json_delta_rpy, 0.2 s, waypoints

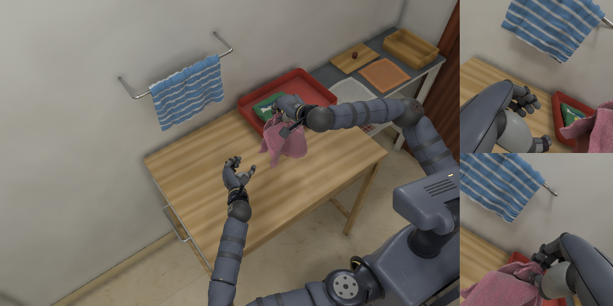R 611 57 1143, 37 0 -93, 93 -1 37, 5, tips 15 43 122, 23 63 127, 2 62 127, -12 54 122, -28 54 110. L 582 215 1027, 39 -84 -37, -90 -43 1, 44, tips 15 -17 124, 21 -76 125, 4 -76 126, -13 -77 122, -28 -79 109. Base. Camera -53 549 2099, 53 -24 -81, -50 -86 -8

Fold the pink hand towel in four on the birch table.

{"right": {"position": {"x": 0.1, "y": -0.1, "z": 0.0}, "grip": 0.00, "thumb": {"thumb_x": 6.7, "thumb_y": 35.3, "thumb_z": -21.3}, "index": {"index_x": -3.4, "index_y": -28.6, "index_z": -12.7}, "middle": {"middle_x": 2.3, "middle_y": -17.6, "middle_z": -8.8}, "ring": {"ring_x": 0.3, "ring_y": -1.7, "ring_z": -0.7}, "little": {"little_x": 0.0, "little_y": -0.1, "little_z": 0.0}}, "left": {"position": {"x": 3.1, "y": -9.6, "z": 0.2}, "rotation": {"roll": -1.2, "pitch": -0.7, "yaw": -2.5}, "grip": 0.44, "thumb": {"thumb_x": 0.1, "thumb_y": -0.3, "thumb_z": 0.0}, "index": {"index_x": 0.0, "index_y": 1.0, "index_z": 0.0}, "middle": {"middle_x": 0.1, "middle_y": 0.8, "middle_z": -0.1}, "ring": {"ring_x": 0.0, "ring_y": 1.0, "ring_z": 0.0}, "little": {"little_x": 0.1, "little_y": 0.6, "little_z": 0.0}}}
